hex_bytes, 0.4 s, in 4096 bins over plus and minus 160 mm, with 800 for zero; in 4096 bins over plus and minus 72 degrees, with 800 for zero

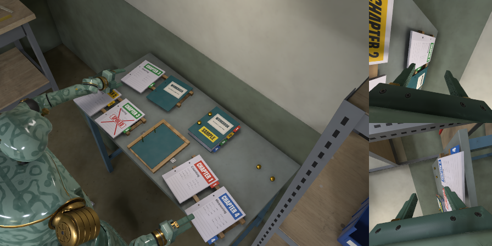R 27 1227 419, 84 17 52, -13 99 -10, 68. L -326 1218 1185, 57 43 70, 27 -90 33, 74. Base. Camera 1353, 1 81 59, 100 -1 0

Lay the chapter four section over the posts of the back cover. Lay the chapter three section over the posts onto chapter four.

7FC87E81B8067FD80D61680078D8387EE7FF7FD53C800800800
